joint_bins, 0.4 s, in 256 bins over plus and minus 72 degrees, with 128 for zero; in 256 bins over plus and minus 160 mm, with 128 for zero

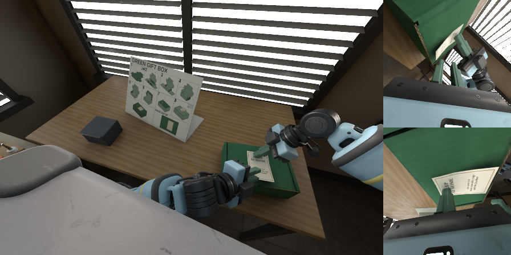R joints 95 36 -77 94 93 -74 132, 511 -98 95, -7 42 -91, -98 -20 -1, 0. L joints 44 13 -60 129 -4 -65 147, 406 -84 133, 68 -62 -38, 56 11 82, 17. Torso joints 433. Base. Head 22 48. Camera 172 29 541, 62 25 -74, 37 -93 0

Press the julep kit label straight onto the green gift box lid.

127 135 128 142 127 129 136 0 130 145 140 144 145 124 127 40 128 128 128 128 128 128
